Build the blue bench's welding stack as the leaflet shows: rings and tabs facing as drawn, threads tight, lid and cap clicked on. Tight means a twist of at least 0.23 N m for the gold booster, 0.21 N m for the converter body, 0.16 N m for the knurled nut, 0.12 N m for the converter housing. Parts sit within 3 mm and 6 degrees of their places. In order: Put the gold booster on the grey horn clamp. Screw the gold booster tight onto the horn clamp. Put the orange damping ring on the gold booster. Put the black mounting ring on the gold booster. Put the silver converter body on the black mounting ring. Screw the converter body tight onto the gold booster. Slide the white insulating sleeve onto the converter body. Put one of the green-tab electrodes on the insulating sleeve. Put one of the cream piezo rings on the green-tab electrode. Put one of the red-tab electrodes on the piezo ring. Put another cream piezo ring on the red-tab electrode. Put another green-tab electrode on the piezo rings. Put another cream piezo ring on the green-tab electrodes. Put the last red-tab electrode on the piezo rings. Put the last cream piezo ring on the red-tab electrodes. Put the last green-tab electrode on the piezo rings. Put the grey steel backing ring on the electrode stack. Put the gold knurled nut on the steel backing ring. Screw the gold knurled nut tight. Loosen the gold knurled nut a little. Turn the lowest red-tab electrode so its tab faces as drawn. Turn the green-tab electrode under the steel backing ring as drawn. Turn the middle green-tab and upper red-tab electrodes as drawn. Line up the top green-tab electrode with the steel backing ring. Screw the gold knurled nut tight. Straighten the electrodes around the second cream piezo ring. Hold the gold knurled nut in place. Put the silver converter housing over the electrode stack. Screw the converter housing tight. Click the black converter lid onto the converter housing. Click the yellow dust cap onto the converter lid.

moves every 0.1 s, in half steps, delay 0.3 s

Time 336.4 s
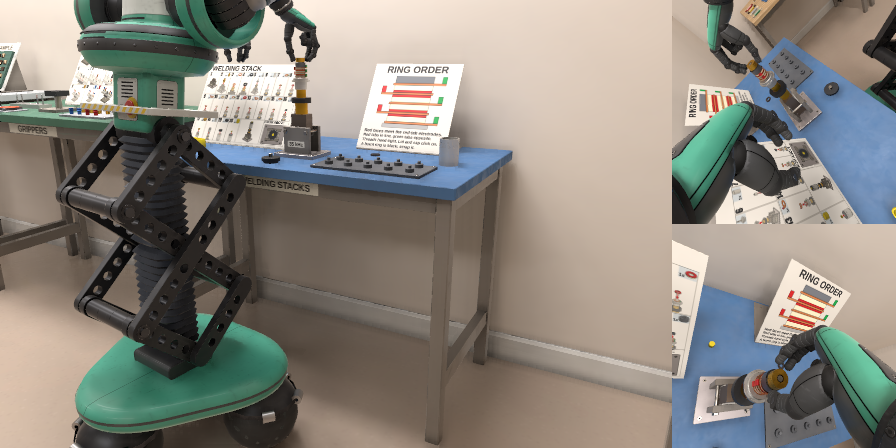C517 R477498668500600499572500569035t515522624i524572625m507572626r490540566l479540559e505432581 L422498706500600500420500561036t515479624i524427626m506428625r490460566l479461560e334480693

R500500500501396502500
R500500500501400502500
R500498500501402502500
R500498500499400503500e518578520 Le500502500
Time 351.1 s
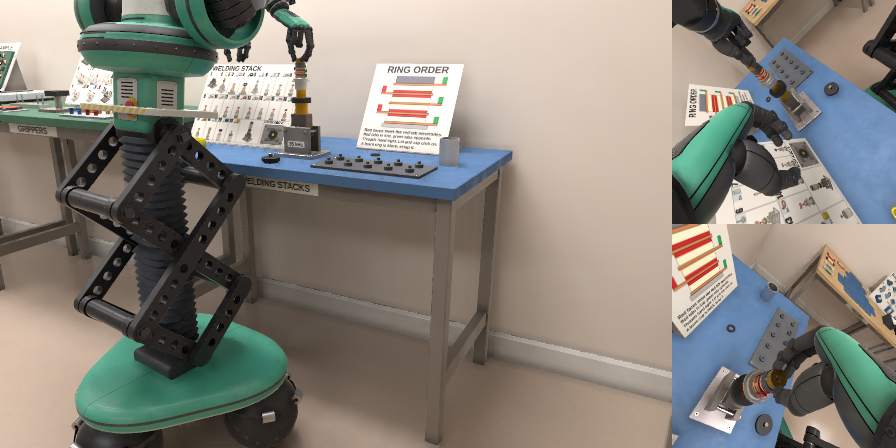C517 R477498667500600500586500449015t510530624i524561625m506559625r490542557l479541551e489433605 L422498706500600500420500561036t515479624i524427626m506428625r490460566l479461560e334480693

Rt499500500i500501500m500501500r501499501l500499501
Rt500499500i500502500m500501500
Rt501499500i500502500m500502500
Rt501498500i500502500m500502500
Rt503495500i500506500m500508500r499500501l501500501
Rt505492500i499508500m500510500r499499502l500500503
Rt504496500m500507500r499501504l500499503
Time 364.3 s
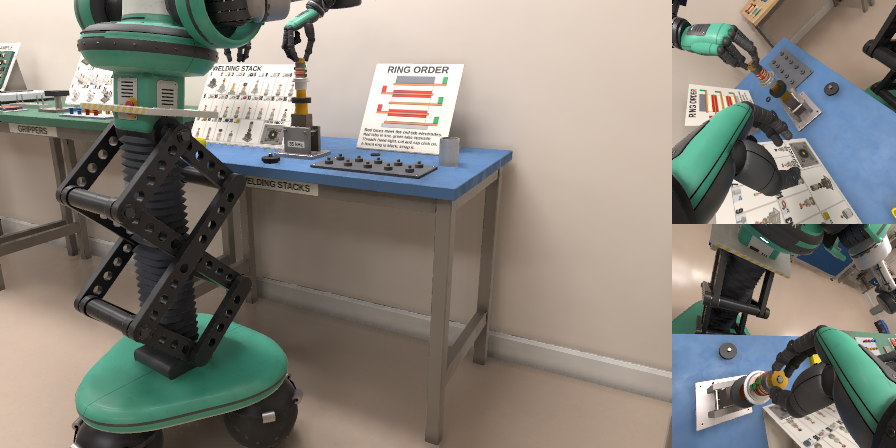C517 R476498668500600500407500462017t515527624i525559625m506560625r490543556l478542551e506458599 L422498706500600500420500561036t515479624i524427626m506428625r490460566l479461560e334480693

Ri500501500m500501500
Rt500499500i500502500m500502500
Rt500498500i500502500m500502500
Rt500493499i500511499m500510499r500499502l500499502
Rt500490500i499515499m500514499r500499504l500499503
Rt500493500i499512500m500511500r500497505l501498505
Rt500498500r500499506l500499503
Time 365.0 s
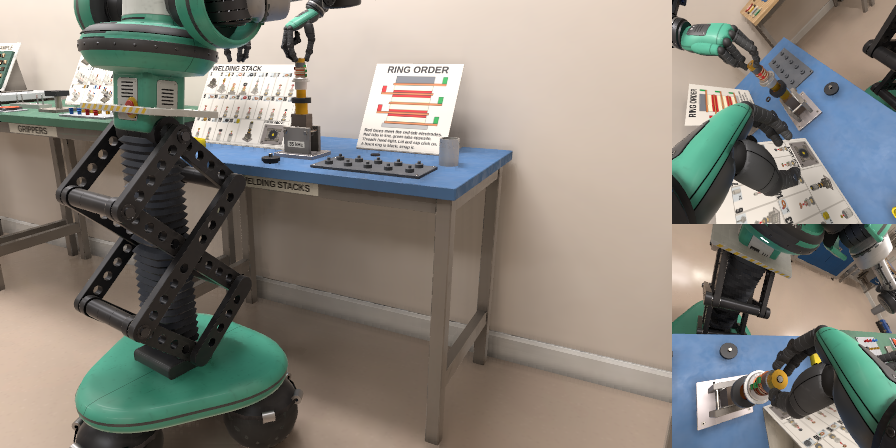C517 R476498668500600500408500462024t514524624i525563626m506563626r490543556l478542551e506458600 L422498706500600500420500561036t515479624i524427626m506428625r490460566l479461560e334480693

Rt501501500i500501500l501498503
Rr500501503l501499503
R500502500500498500500r500500502
R500510500500490500500r500500502l500500502
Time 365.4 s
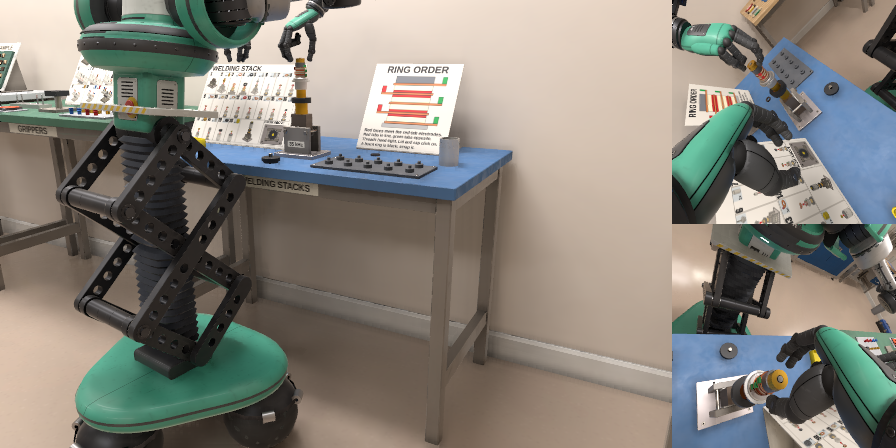C517 R476498668500600500408500462045t514516624i524576626m506576625r490540562l478540556e506458600 L422498706500600500420500561036t515479624i524427626m506428625r490460566l479461560e334480693

R500518500500484500500
R501522502500480500500
R500526500500482500500
R500534500
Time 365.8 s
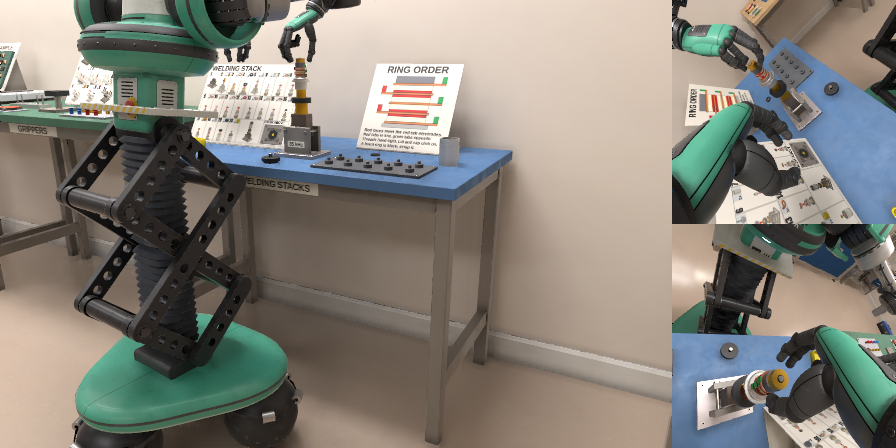C517 R477499668500600500409500458044t515517624i524576625m506576625r490541565l479539559e505459601 L422498706500600500420500561036t515479624i524427626m506428625r490460566l479461560e334480693

R500536500
R502530499
R499518498e502500499
R499508498
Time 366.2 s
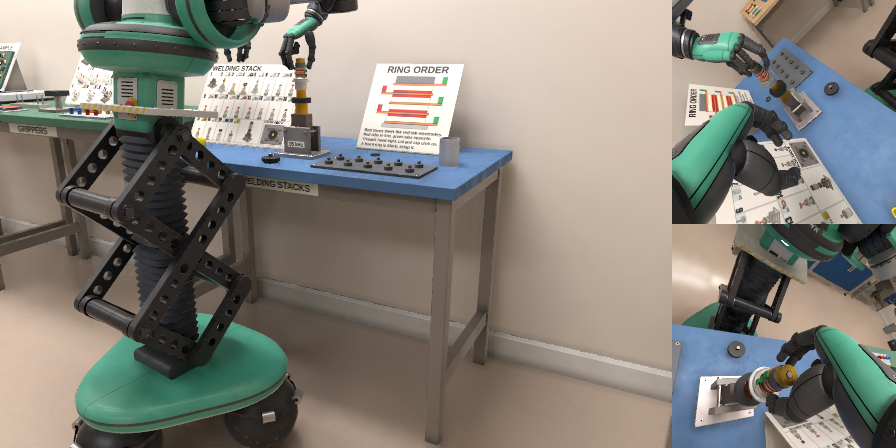C517 R477506668500600500414500449044t515517624i524576625m506576625r490541566l479539559e504463603 L422498706500600500420500561036t515479624i524427626m506428625r490460566l479461560e334480693

R500500500
hold
hold
Rt500504500i500496500m500496500
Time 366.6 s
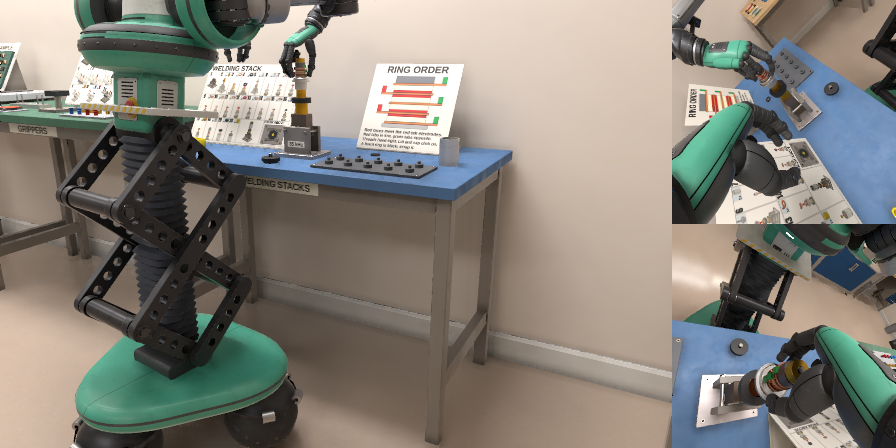C517 R477509668500600500414500450044t515517624i524576625m506576625r490541566l479539559e504463602 L422498706500600500420500561036t515479624i524427626m506428625r490460566l479461560e334480693

Ri500495500m500495500
Rt500504500i500495500m500495500
Rt500503500i500495500m500495500
Rt500503500i500495500m500495500
Rt500503500i500495500m500495500
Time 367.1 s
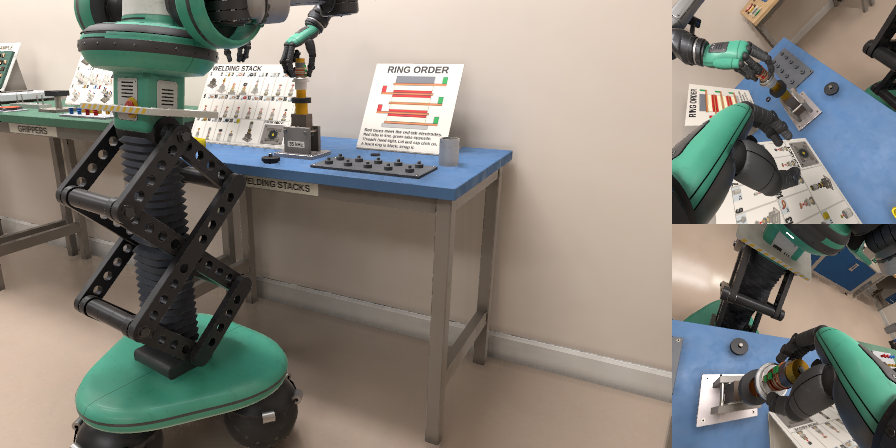C517 R477509668500600500414500450036t515520624i524572625m506572625r490541566l479539559e504463602 L422498706500600500420500561036t515479624i524427626m506428625r490460566l479461560e334480693

Rt500503500i500495500m500495500
Rt500503500i499500500m500495500
Ri499499499m500499499
Rt500503499i499498499r500500498l500500498
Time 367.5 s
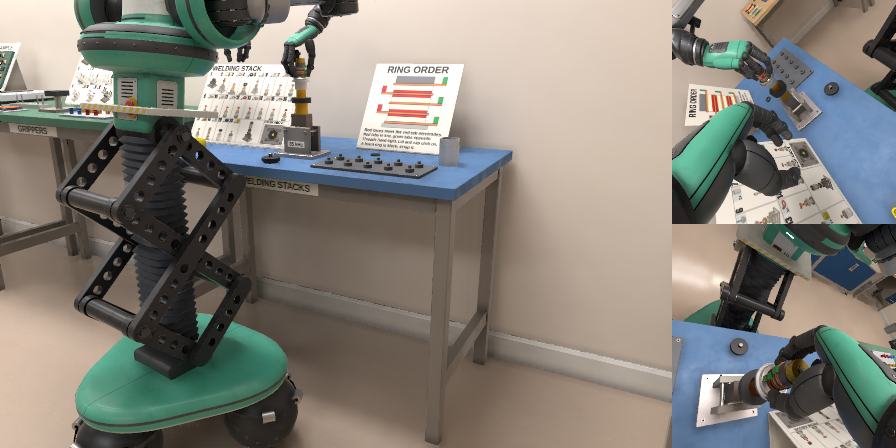C517 R477509668500600500414500450029t515523624i524567625m506567625r490541566l479539559e504463602 L422498706500600500420500561036t515479624i524427626m506428625r490460566l479461560e334480693

Rt500505500i500496500m500498499r500500497
Rl501500497
Rt500504499m500497499r500500497l501501498
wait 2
R500500500500494500500
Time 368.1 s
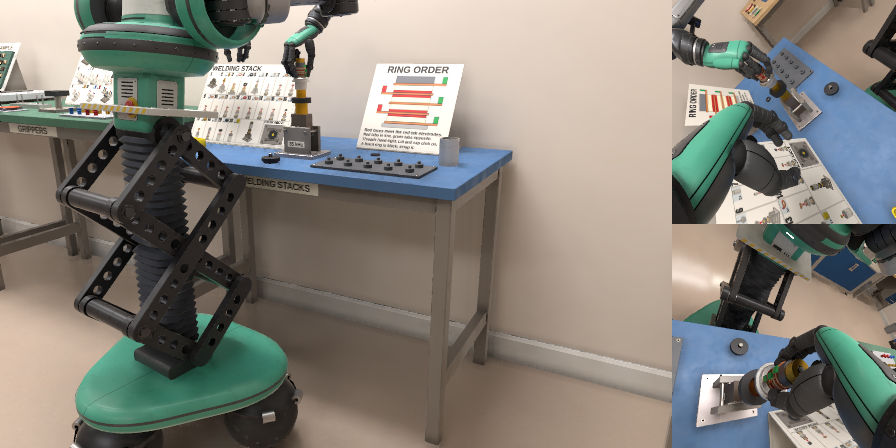C517 R477509668500600500414500450026t515524625i524566626m506565625r490541563l479539557e504463602 L422498706500600500420500561036t515479624i524427626m506428625r490460566l479461560e334480693

R500500500500488500500
R500500500500486500500
R500498500500486500500
hold
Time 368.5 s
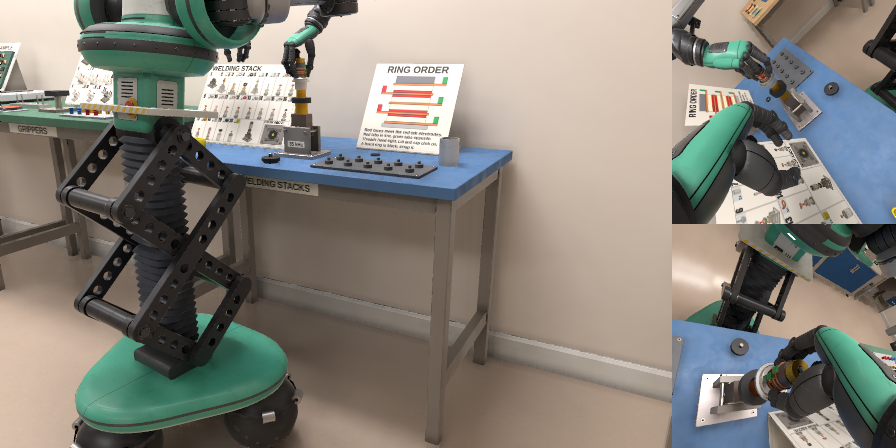C517 R477509668500600500416500446026t515524624i524566626m506565625r490541561l479540556e503463603 L422498706500600500420500561036t515479624i524427626m506428625r490460566l479461560e334480693

hold
hold
hold
hold
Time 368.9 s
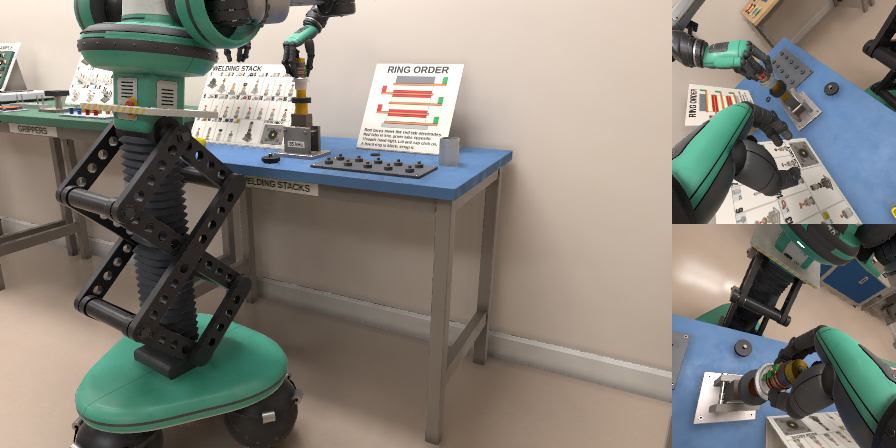C517 R477509668500600500419500441026t515524624i524566626m506565625r490541561l479540556e502463604 L422498706500600500420500561036t515479624i524427626m506428625r490460566l479461560e334480693

hold
hold
Rt501506499i499495498r499501499l500500499
R502500499502498499500m500497499r499501498l500501498
R502500499502494499500t501507499r500501498
R502498499500490500500r500501498l500501498
R500498500500488500500r500501498
R500500500499488498500
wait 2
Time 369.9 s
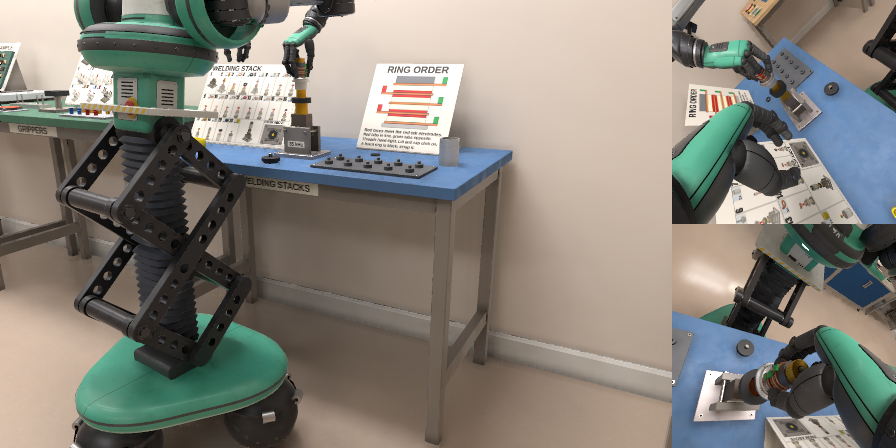C517 R477509668500600501423501437025t516525624i524566625m506565625r490542558l479541553e502463605 L422498706500600500420500561036t515479624i524427626m506428625r490460566l479461560e334480693

R500498500500494500500
R500498500500490500500
R500498500500488500500
R500500500500490500500
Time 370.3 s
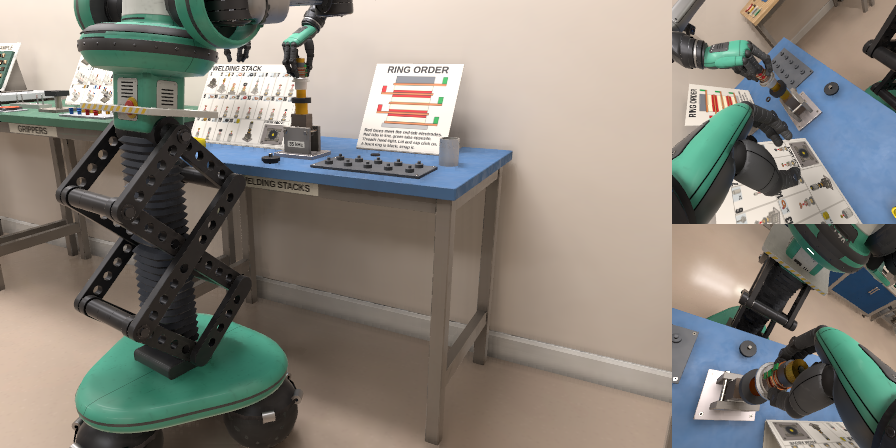C517 R477509668501600500425501434025t516525624i524566625m506565625r490542558l478541553e501463606 L422498706500600500420500561036t515479624i524427626m506428625r490460566l479461560e334480693

Rt499506499
hold
hold
R500500500500496500500
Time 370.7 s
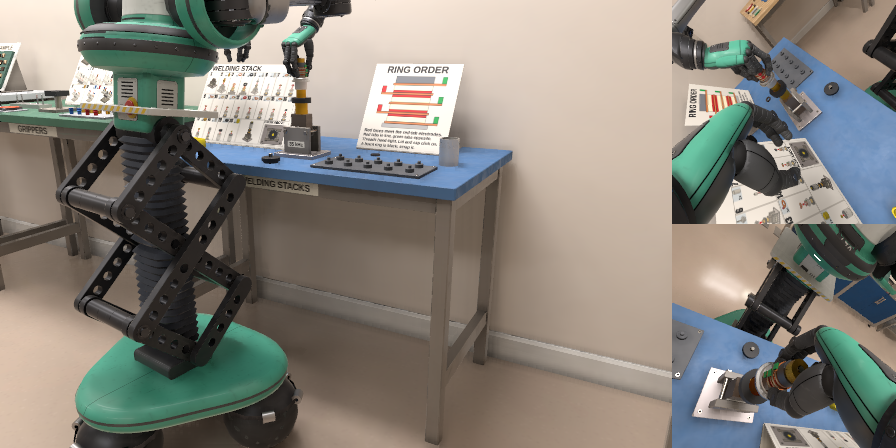C517 R477509668501600500430501428025t516525624i524566625m506565625r490542558l478541553e500463607 L422498706500600500420500561036t515479624i524427626m506428625r490460566l479461560e334480693

R500498500500492500500
R500498500500490500500
R500500500500490500500
hold
hold
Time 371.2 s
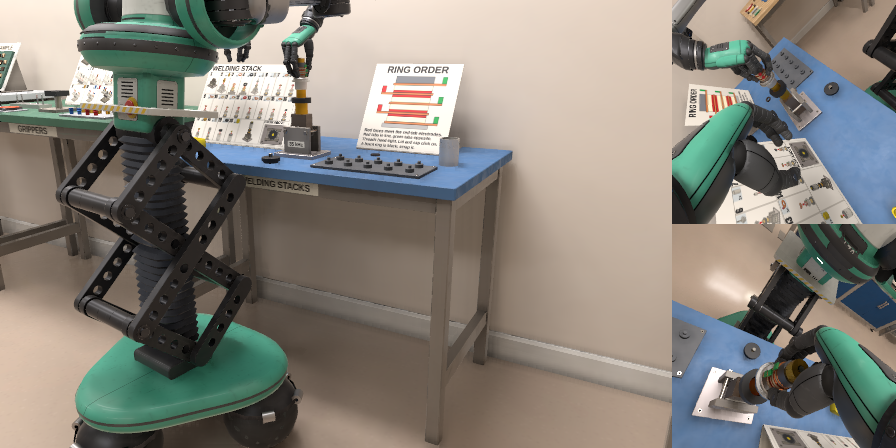C517 R477509668501600500433501426025t516525624i524566625m506565625r490542558l478541553e499463608 L422498706500600500420500561036t515479624i524427626m506428625r490460566l479461560e334480693

hold
Rt499503500i500498500m500499500
Rt501500500i500500501m500499500
Rt500499500i500501500m500501500
Rt500498500i500502500m500502500
Rt500498500i500502499m500503500
Rt500497500i500503500m500503500
Rt499494500i500508500m500509500r500499502l500499502
Rt499495500r500499504l500498503
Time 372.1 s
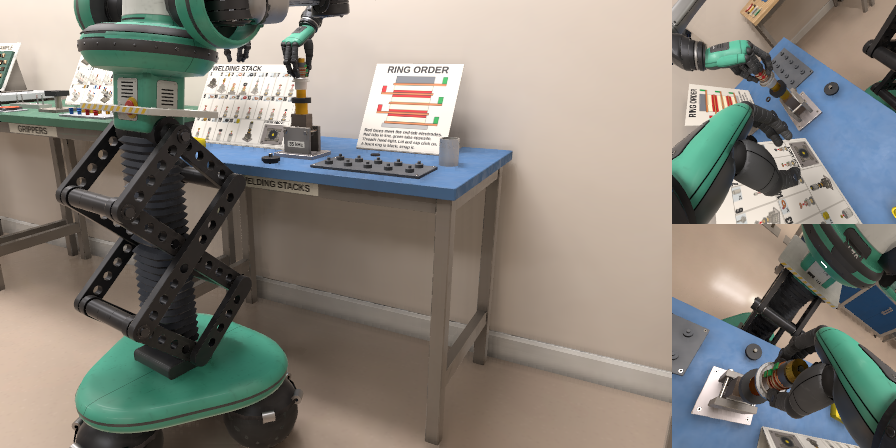C517 R477509668501600500435501424030t516523624i524568626m506567625r490542558l478541553e499463608 L422498706500600500420500561036t515479624i524427626m506428625r490460566l479461560e334480693

Rt499497500r500500504l500499502
Rr500500503l500500502
Rr500500502l500500502
Rr500500502
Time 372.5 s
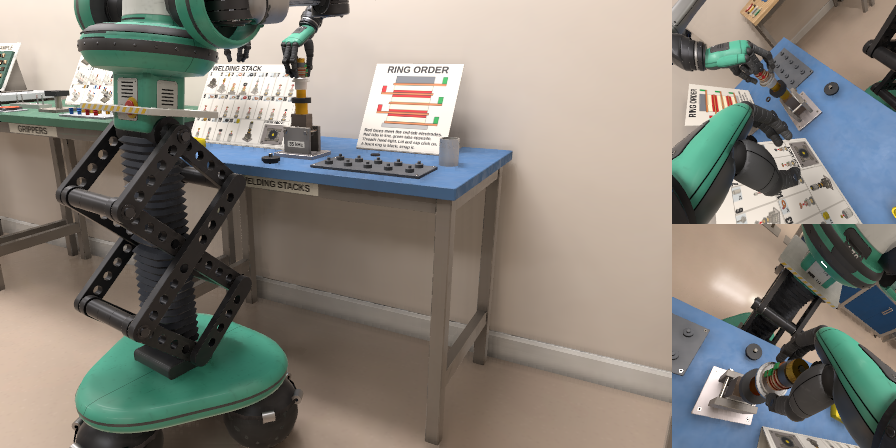C517 R477509668501600500435501424043t515517625i524576626m506575625r490541561l478540555e499463608 L422498706500600500420500561036t515479624i524427626m506428625r490460566l479461560e334480693

R499494498500508500500r500500502l500500502
R499486498500522500500e510488490
R500480500500536500500r500499501
R500478500500548500500r500499501l501500501
R500480500501552502500
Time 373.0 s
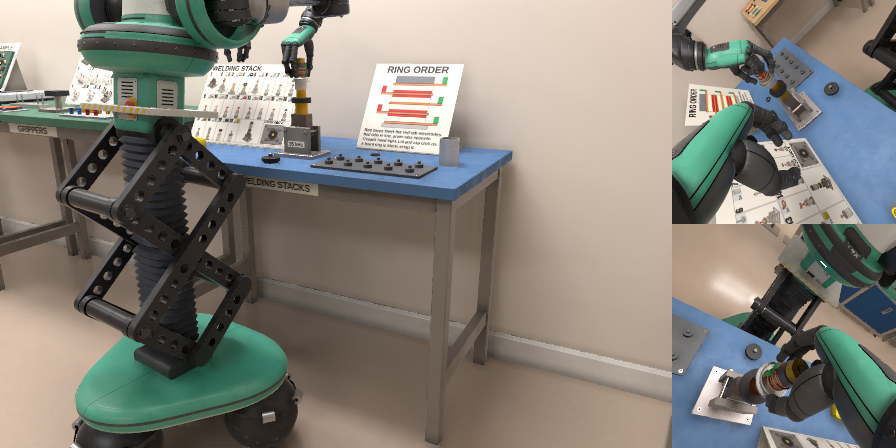C517 R477508668501600500432501426044t515517624i524576626m506576625r490542564l478540558e500462607 L422498706500600500420500561036t515479624i524427626m506428625r490460566l479461560e334480693

R502486499501548502500
R502492499501534502500l500499501
hold
hold
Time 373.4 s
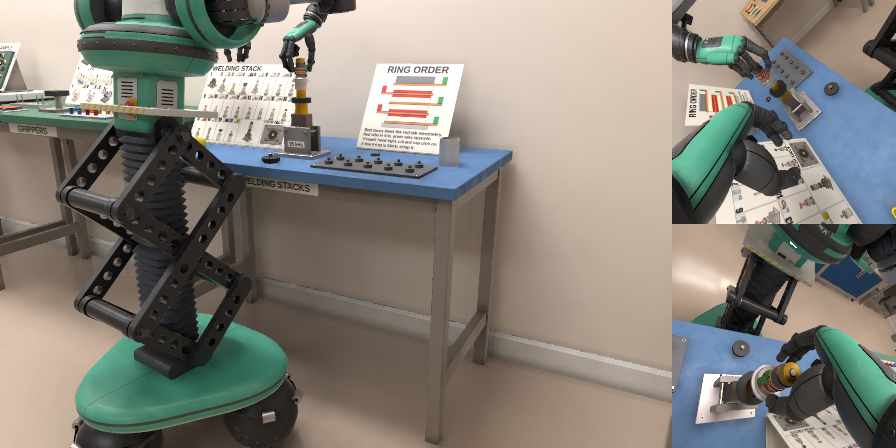C517 R477504668501600500412501452044t515517624i524576626m506576625r490541566l479540559e505461601 L422498706500600500420500561036t515479624i524427626m506428625r490460566l479461560e334480693

hold
hold
R499500498500486500500t500502500i500498500m500498500
R499498498500476500500t500505500i500497500l501500499e486492520
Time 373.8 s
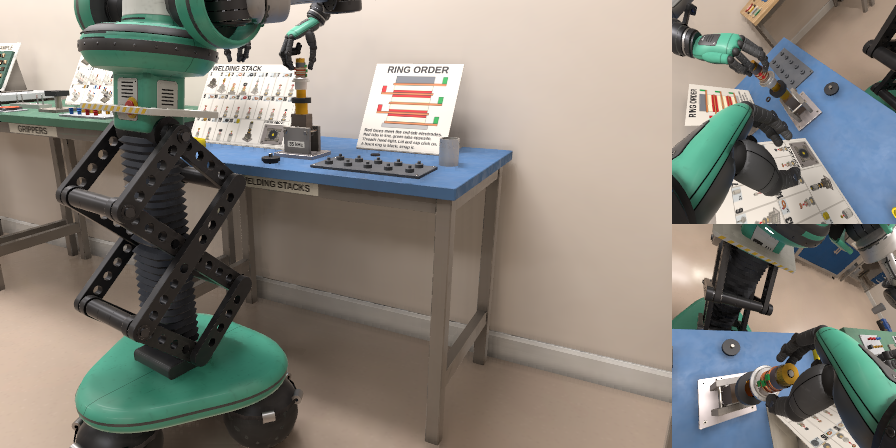C517 R477504668500600500408500462044t515517625i524576626m506576625r490540566l478539560e506461600 L422498706500600500420500561036t515479624i524427626m506428625r490460566l479461560e334480693

R498498501500480500500t500503500m500498500l501500500
Rt500505500i500494500m500495500
Rt500505500
Ri500494500m500495500
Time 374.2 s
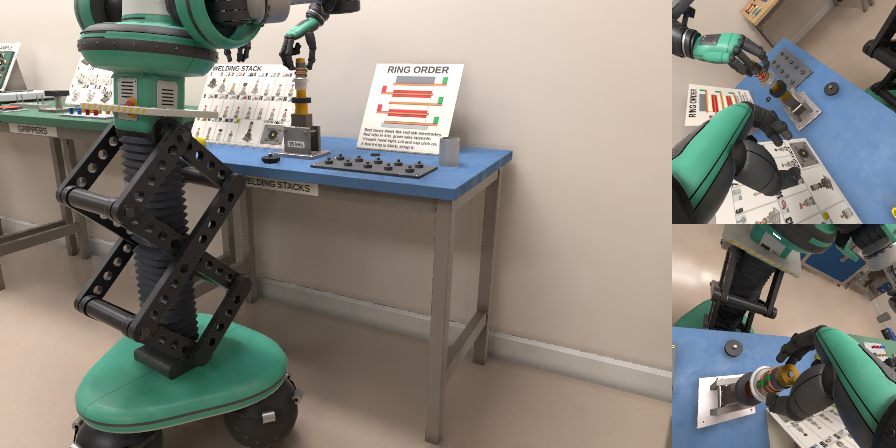C517 R477504668500600500412500453039t515520625i524574626m506574625r490540566l479539559e504460602 L422498706500600500420500561036t515479624i524427626m506428625r490460566l479461560e334480693

Rt500505500i500494500m500495500
Rt500505500i500494500m500495500
R500500500t500500499i500499500m500495500
Rt500500499m500495500
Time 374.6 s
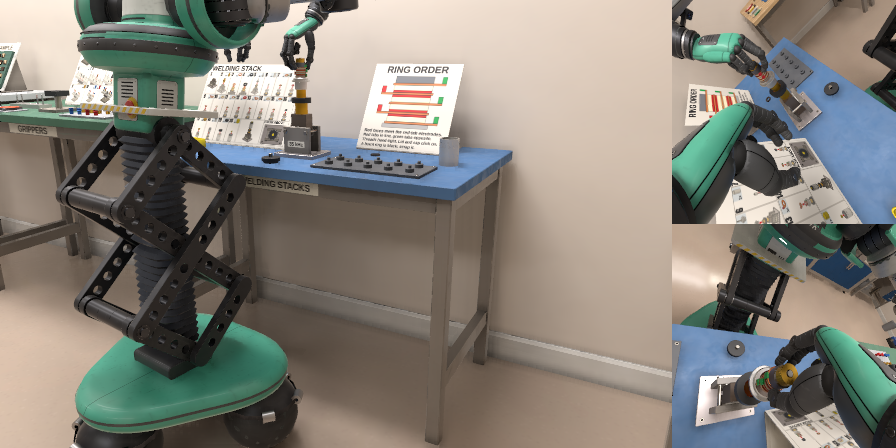C517 R477504668500600500413500451029t515524625i524568626m506569625r490540566l479539560e504460602 L422498706500600500420500561036t515479624i524427626m506428625r490460566l479461560e334480693

Rt501507498i499495498m500499499
Rt501512498i499492498m500498498r500500498l500500498
Ri499494499r500500497
Rt501510499r500500497l501500497
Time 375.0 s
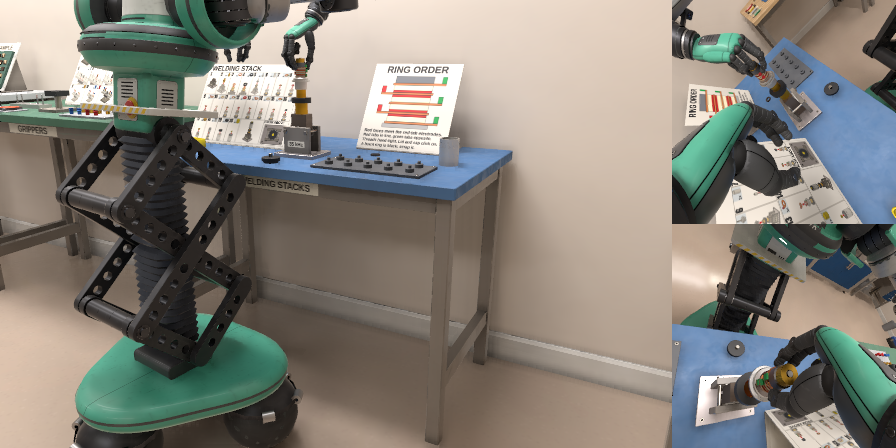C517 R477504668500600500413500451027t515524624i524567626m506564626r490540566l479539560e504461602 L422498706500600500420500561036t515479624i524427626m506428625r490460566l479461560e334480693

Rr500500497
Rt501509498i499493498r500500497l501500497
hold
Rr500500497l500500498
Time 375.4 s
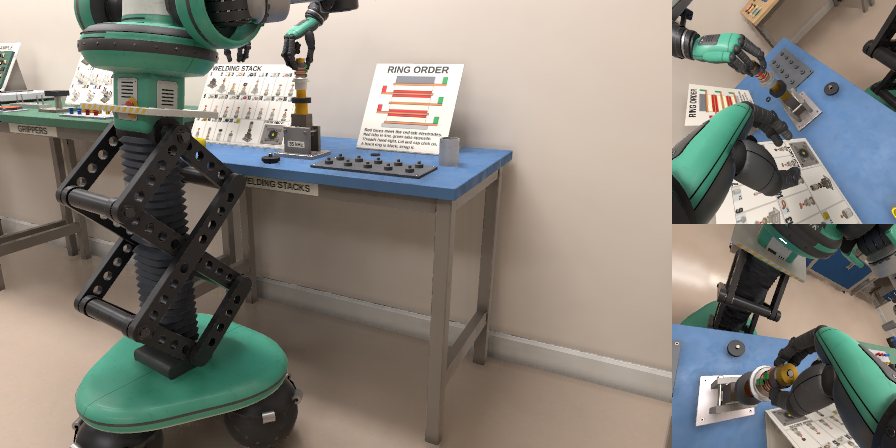C517 R477504668500600500413500451025t514526625i524566626m506565625r490540563l479539557e504460602 L422498706500600500420500561036t515479624i524427626m506428625r490460566l479461560e334480693

hold
hold
R499500498500492500500r499501499l500501499
R499500498500484500500t502510498
R500500500500480500500m500497499r500501499l500501499
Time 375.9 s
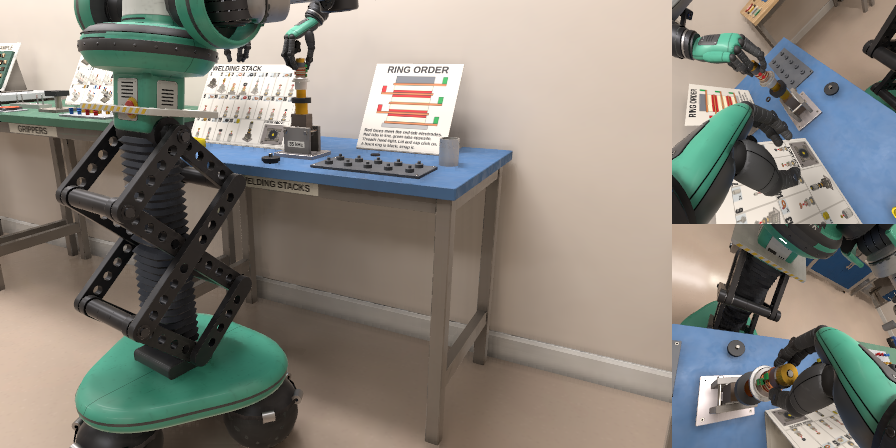C517 R477504668500600500413500451025t514526624i524566626m506565625r490540559l479539554e504460602 L422498706500600500420500561036t515479624i524427626m506428625r490460566l479461560e334480693

R500500500500480500500r500501499l500501499
R500500500499482498500
R500500500499486498500
R500500500500492500500i499493498r500501499l500501499
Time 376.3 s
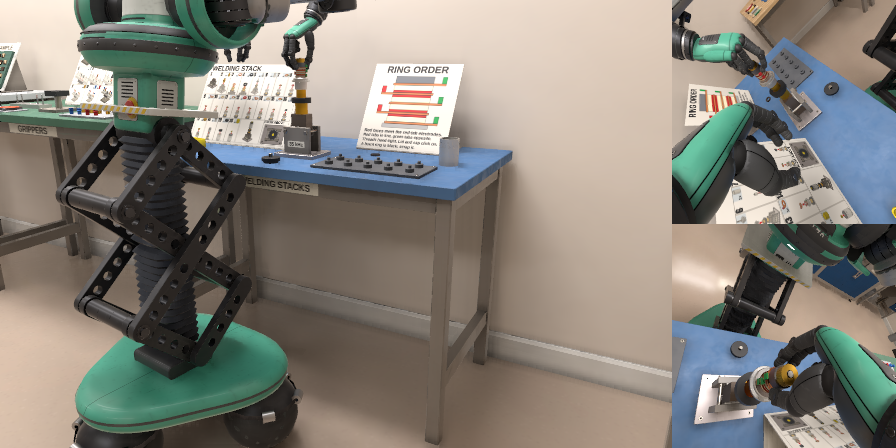C517 R477504668500600500418500442024t515526624i524566626m506565625r490541558l479540553e502461604 L422498706500600500420500561036t515479624i524427626m506428625r490460566l479461560e334480693

Rt501511498
Rr500501499
hold
Rt501508499i499494499
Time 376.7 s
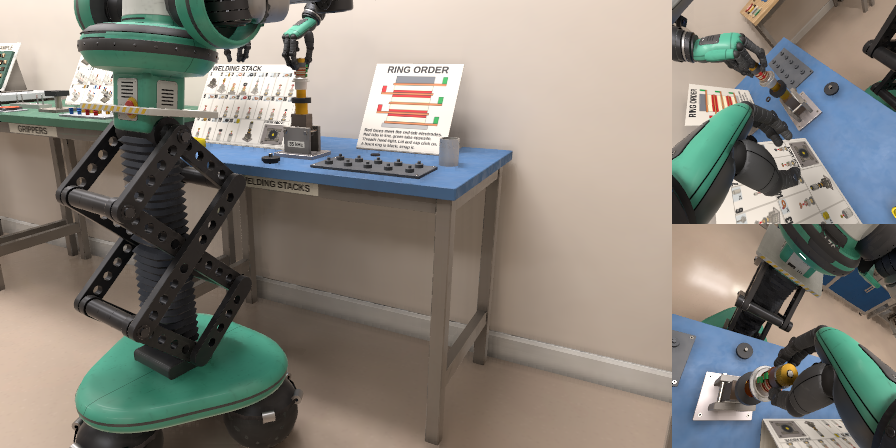C517 R477504668500600500424500436024t515526625i524566626m506565625r490542557l478541552e501461606 L422498706500600500420500561036t515479624i524427626m506428625r490460566l479461560e334480693

Rt501503500i500498500m500499500
Rt500499500i500501500m500501500
Ri500501500
Rt500498500i500502500m500502500
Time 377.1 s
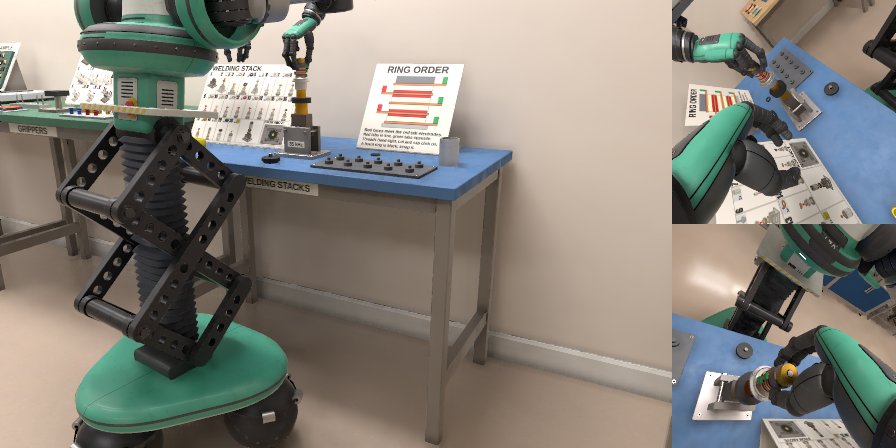C517 R477504668500600500423501436025t515525625i524566626m506565625r490543556l478542551e501461606 L422498706500600500420500561036t515479624i524427626m506428625r490460566l479461560e334480693

Rt500498500i500502500m500503500
Rt500495499i500506499m500506500r500499502l500499501
Rt500497499r500500503l500500503
Ri499503500r500499503l501498505
Rt501500500m500502500r500497504l500499503
R500500500500498500500r500498506l501498503
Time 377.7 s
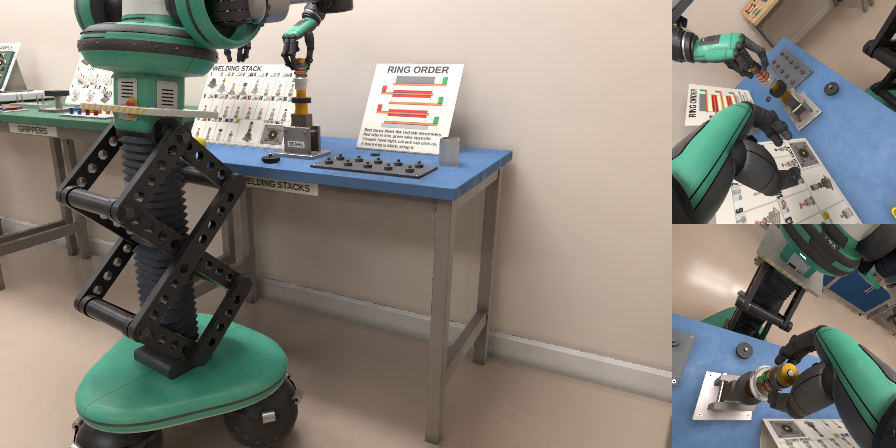C517 R477504668500600500423500436036t514520624i525573625m506571625r490542558l478541553e501461606 L422498706500600500420500561036t515479624i524427626m506428625r490460566l479461560e334480693

R500506500500492500500l501499503
R499512498500484500500r500501503
R499514498500482500500l500500502
R500510500500486500500t500503500i500496499m500498500r500500501
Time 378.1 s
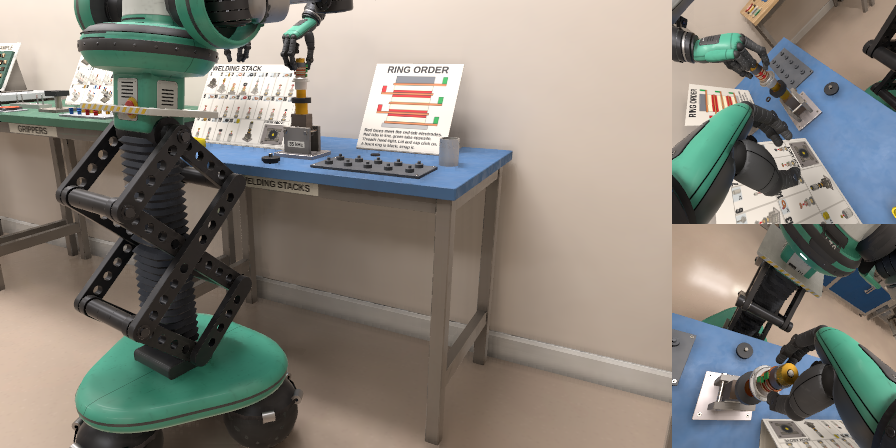C517 R477504668500600500425500434038t515520624i524573626m506573625r490540564l479539557e501461606 L422498706500600500420500561036t515479624i524427626m506428625r490460566l479461560e334480693

R502506499500492500500t500505500i500493499m500496500
Ri500494500m500496500
Rt500504500i500496500m500496500
Rt500499500i500501500m500496500
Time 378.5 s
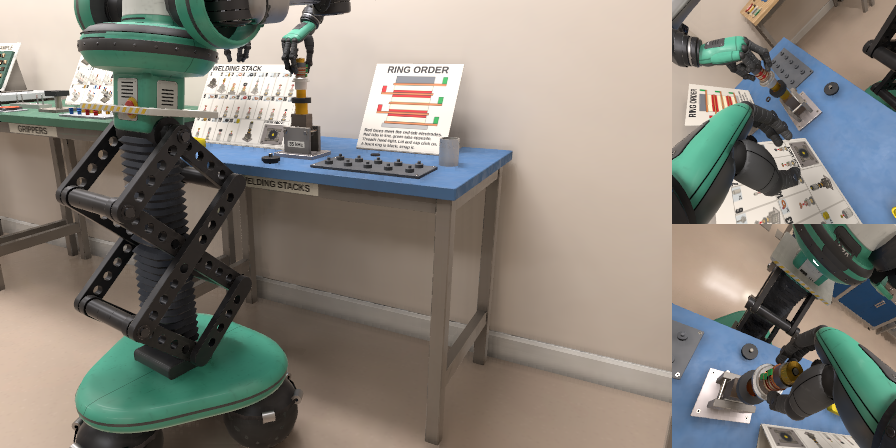C517 R477507668500600500432500427032t515523624i524569625m506571625r490540566l478539559e499462608 L422498706500600500420500561036t515479624i524427626m506428625r490460566l479461560e334480693

Rm500496500
Rm500496500
Rt500501500m500500499
Rt500506499i500497500m500499499r500500499l500500499
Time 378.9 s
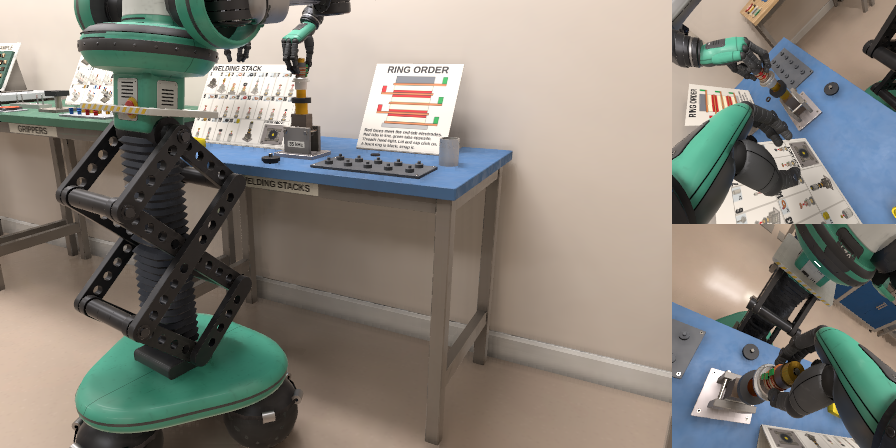C517 R477507668500600500432500427029t515523624i524568625m506566625r490540566l478539559e499462608 L422498706500600500420500561036t515479624i524427626m506428625r490460566l479461560e334480693

Rt500505499r500500497l501500498
Ri500498500l501500497
Rt500504500m500497500r500500497
Rt500505499i499498499r500500497l500501498
Rt501506499i499497499m500496499l500501498
